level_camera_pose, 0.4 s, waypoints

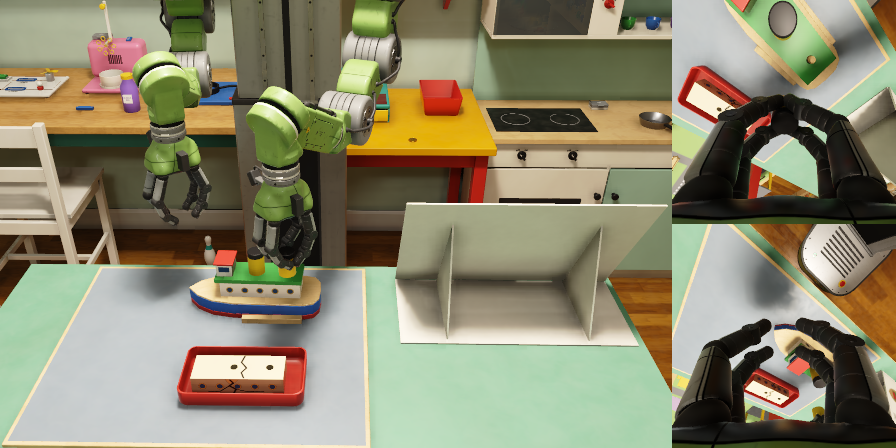R -292 627 1070, 0 100 0, 79 0 62, 26, tips 18 -21 147, 18 21 147, -18 21 147, -18 -21 147. L -88 640 937, 0 100 0, 78 0 62, 0, tips 20 5 145, 18 -7 145, -18 -7 145, -18 8 145. Base. Camera 1585, 0 52 85, 100 0 0
R427657518500600500579500562026t500500500i500500500m500500500r500500500 L478660484500600500578500562000t500500500i500500500m500500500r500500500 B500500500

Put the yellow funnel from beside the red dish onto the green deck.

R425657519500600500575500566026t500499500 L477660492500600500516500599000t498488494i500519490m500517491r500482491
